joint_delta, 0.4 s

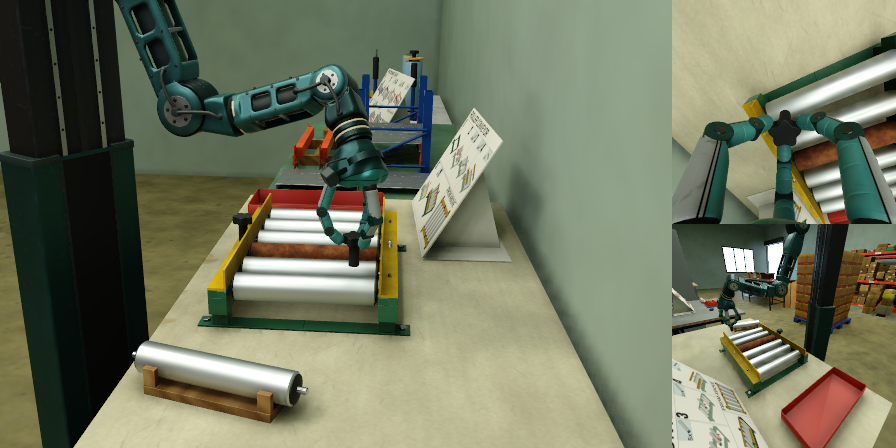R joints -19 14 94 -27 -77 -138, 498 92 169, 0 0 -100, -91 41 0, 31, tips 0 -24 152, 22 13 152, -19 11 152. Torso joints 845. Base. Camera 1078 -813 551, -53 78 -32, 82 57 1

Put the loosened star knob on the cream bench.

R582515353422550689485t500516493i482488491m519489489 B500500500
